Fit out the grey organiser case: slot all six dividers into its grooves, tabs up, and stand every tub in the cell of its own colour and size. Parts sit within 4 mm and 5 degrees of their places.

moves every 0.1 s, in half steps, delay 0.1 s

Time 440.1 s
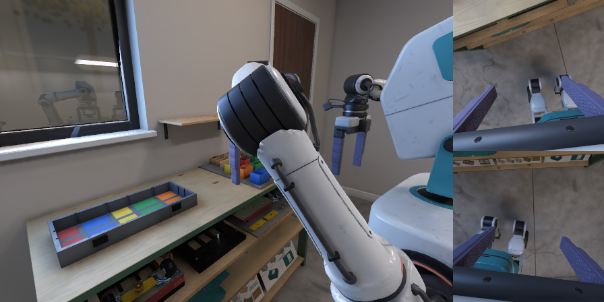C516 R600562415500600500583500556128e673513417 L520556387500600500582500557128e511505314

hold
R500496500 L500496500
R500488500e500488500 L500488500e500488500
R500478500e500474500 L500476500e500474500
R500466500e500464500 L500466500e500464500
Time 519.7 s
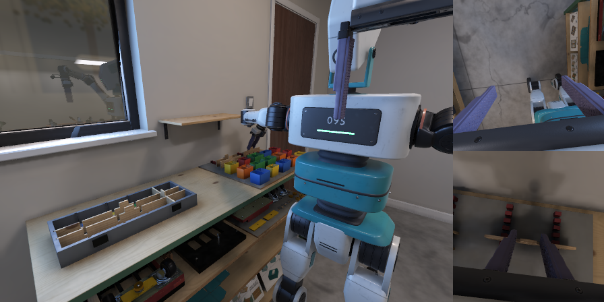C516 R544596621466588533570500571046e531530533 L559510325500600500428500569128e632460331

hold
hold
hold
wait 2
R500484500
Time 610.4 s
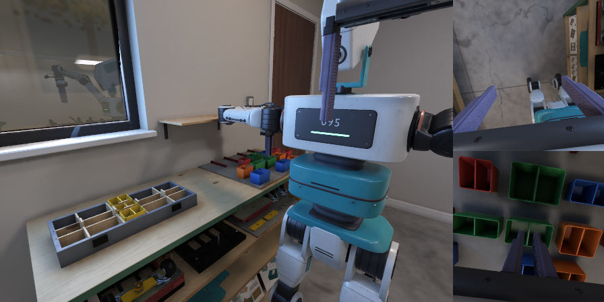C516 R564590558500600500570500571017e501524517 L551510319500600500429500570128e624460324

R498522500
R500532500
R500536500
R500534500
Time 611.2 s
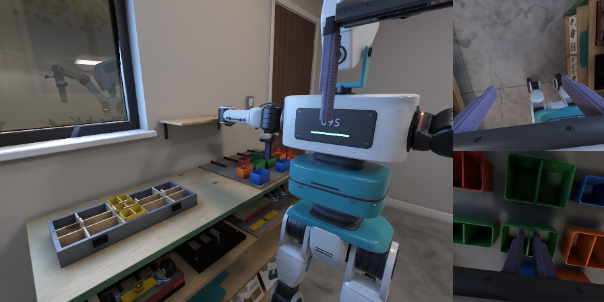C516 R564600558500600500570500571017e501525517 L551510319500600500429500570128e624460324

R500500500500500500483
hold
hold
hold
hold
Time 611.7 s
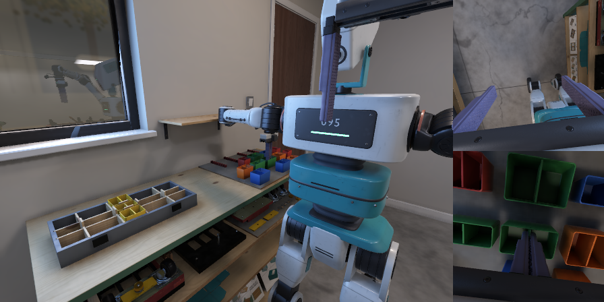C516 R564600558500600500570500571002e501525517 L551510319500600500429500570128e624460324

hold
R500482500
R500460500
R500436500
R496424496
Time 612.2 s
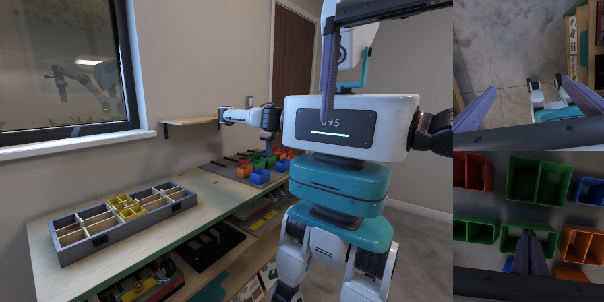C516 R564594558500600500570500571002e501524517 L551510319500600500429500570128e624460324

R484428484
R469444471
R451468451
R436486435
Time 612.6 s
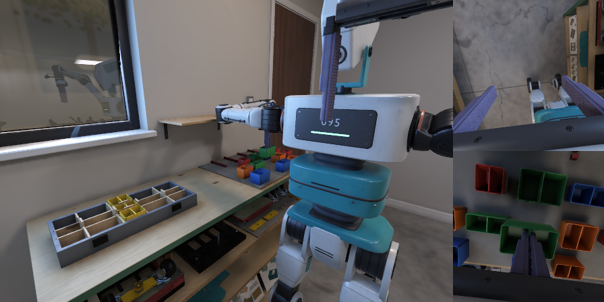C516 R559580553500600501570499571002e494523511 L551510319500600500429500570128e624460324

R427494428
R426496424e432506420
R426496424e439512413
R424498424e444514406 Le498502502
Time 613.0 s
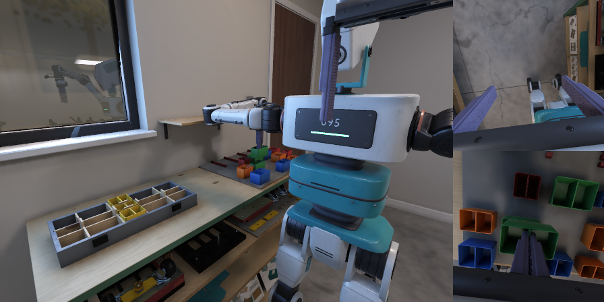C516 R543579537500600501570499571002e479524493 L551511319500600500429500570128e624461324

R424498422
R426498422e456500387
R426498424e464486380
R424498424e478474369
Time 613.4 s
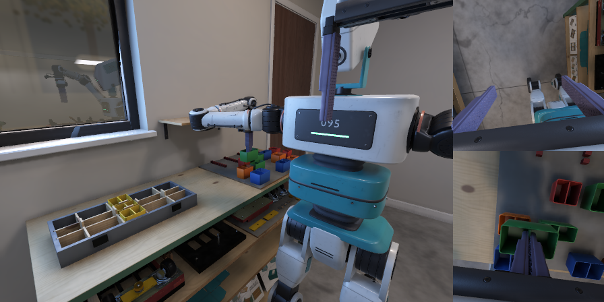C516 R526578520500600501570499571002e469524468 L551510320500600500429500570128e624460324

R424496424e490482364
R426496424e504480362
R426498424e518482363
R424498424e532494369
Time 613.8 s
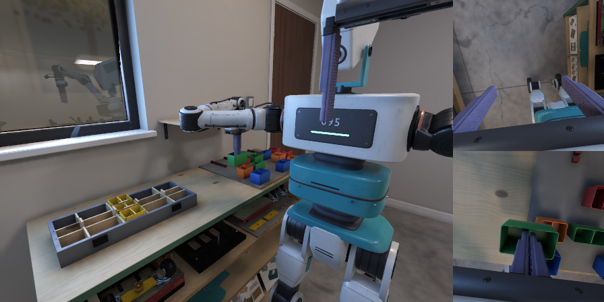C516 R507578501500600501570499571002e470520436 L551511319500600500429500570128e624460324

R424500424e544494372
R424500424e554484387
R424498424e559490400
R423498426e557512415
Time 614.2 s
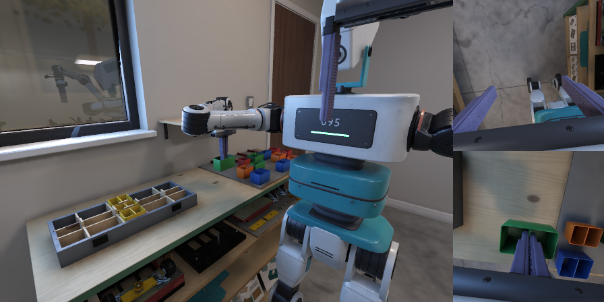C516 R491577484500600500570499571002e481519410 L551511319500600500429500570128e624460324

R423500426e556520427
R426502424e555514437
R426502424
R426500424
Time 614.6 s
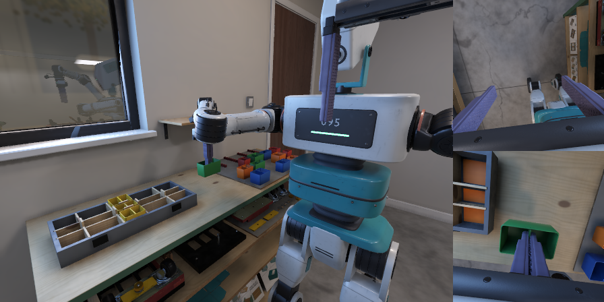C516 R474578467500600501570499571002e493523395 L551510319500600500429500570128e624460324

R424502424
R424502424
R423502426
R423502426
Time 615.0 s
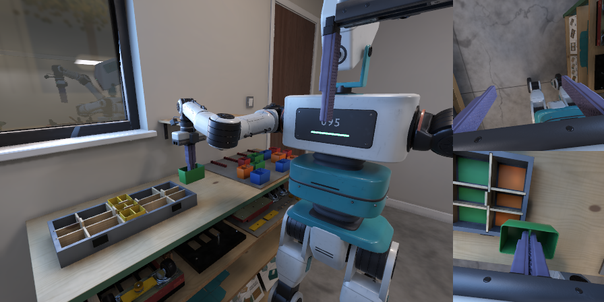C516 R459578452501600501570499571002e500524390 L551510319500600500429500570128e624460324

R425502426
R425502426
R429504430
R438508441
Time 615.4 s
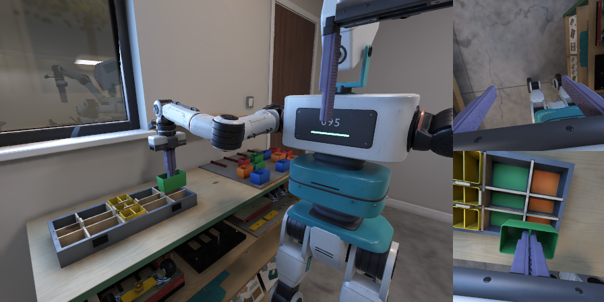C516 R441579434501600501570499571002e500525390 L551510319500600500429500570128e624460324

R458518461
R478526482
R490520495
hold
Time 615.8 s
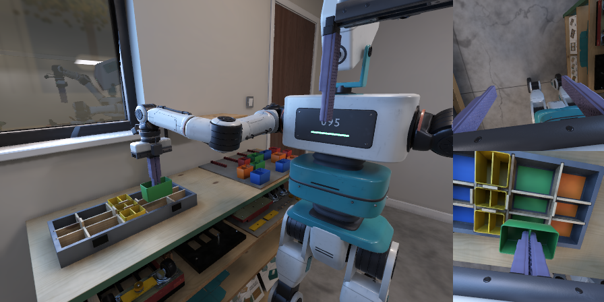C516 R435583428500600500570500571002e499527391 L551510319500600500429500570128e624460324

hold
hold
R500502504
R500508504
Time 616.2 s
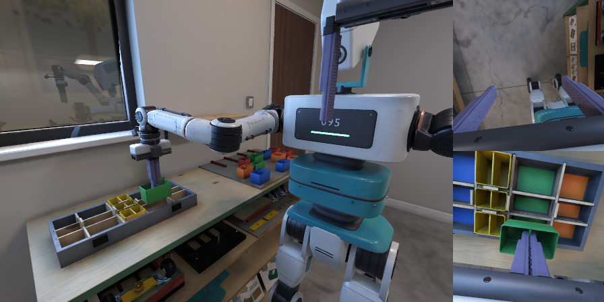C516 R435584428500600500570500571002e499527391 L551510319500600500429500570128e624460324

R500516502e500502500
R500520500e502502498
R500522500
R502524500
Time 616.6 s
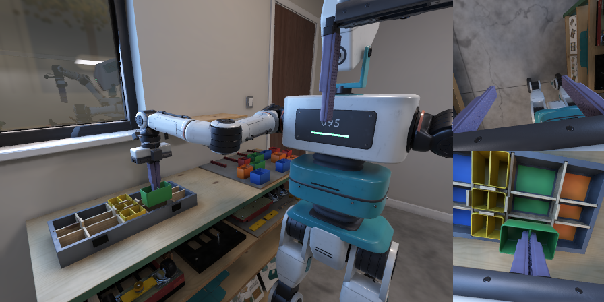C516 R435588428500600500570500571002e499528391 L551511319500600500429500570128e624460324

R502528500
R500530500
R500534500
R500536500
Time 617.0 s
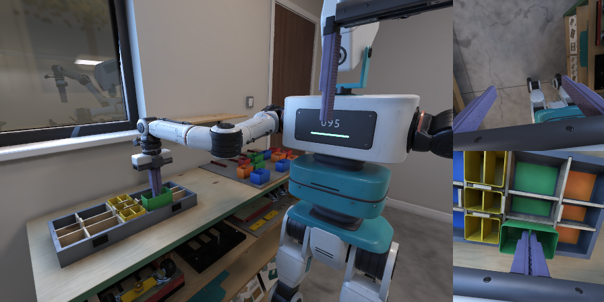C516 R435594428500600500570500571002e500532391 L551510319500600500429500570128e624460324

R500534500
R500530500
R500516498
R500504500
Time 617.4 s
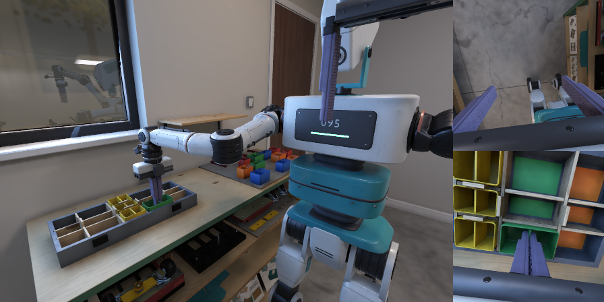C516 R435601428500600500570500571002e500535391 L551510319500600500429500570128e624460324

hold
hold
R500500500500500500511
hold
hold
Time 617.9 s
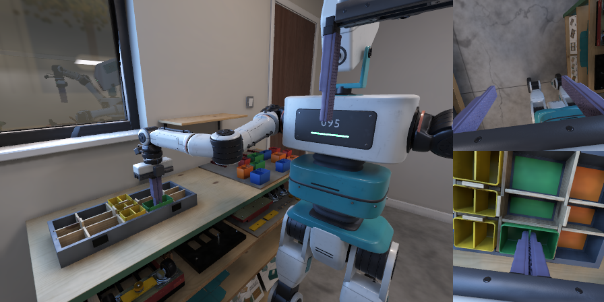C516 R435601428500600500570500571012e500535391 L551510319500600500429500570128e624460324

hold
R500494500
R500482500
R500466500
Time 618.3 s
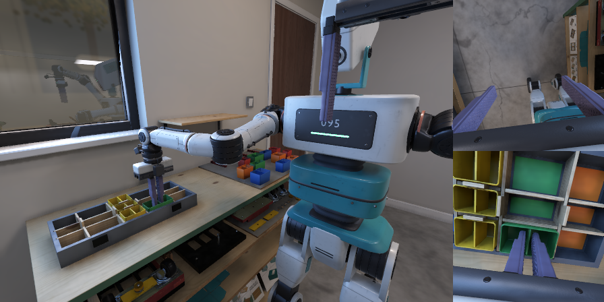C516 R435599428500600500570500571013e500534391 L551510319500600500429500570128e624460324

R500452500
R500452500
R500462500
R500476500
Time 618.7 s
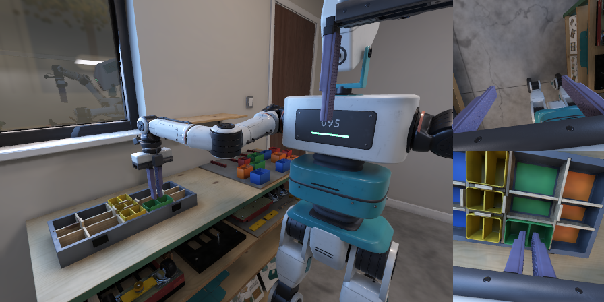C516 R435589428500600500570500571013e500530390 L551510319500600500429500570128e624460324

hold
hold
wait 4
R500502498
hold
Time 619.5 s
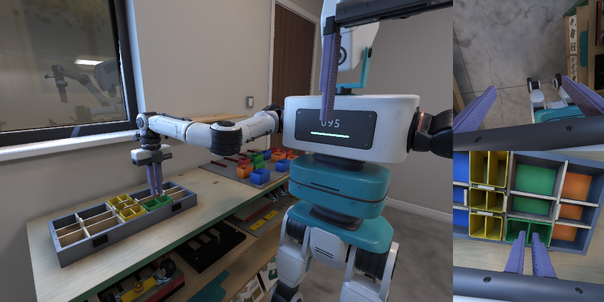C516 R435588428500600500570500571013e499529391 L551510319500600500429500570128e624460324

hold
hold
B497500500
B489500498
B485500497
